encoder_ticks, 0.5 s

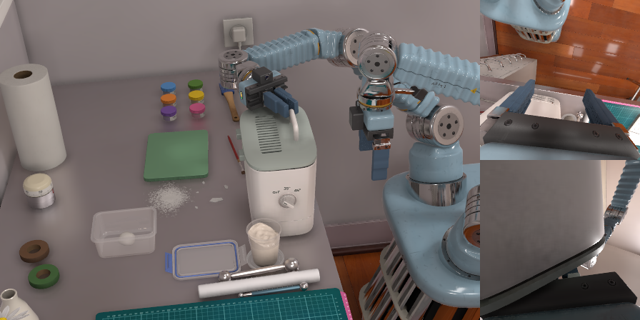R joints -21 42 3 57 70 89 -89, 496 136 970, -43 90 2, -90 -43 3, 12. L joints -23 -6 -3 85 -20 107 15, 349 258 908, 0 0 -100, 0 100 0, 94. Torso joints 246. Camera 668 1432 1719, -4 -83 -55, -99 9 -6
1805,2525,2087,2695,2849,3066,1039,12,1791,1979,2018,3020,1821,3262,2221,94,246

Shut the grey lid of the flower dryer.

1804,2524,2087,2698,2841,3065,1020,9,1791,1979,2018,3020,1821,3262,2221,94,246
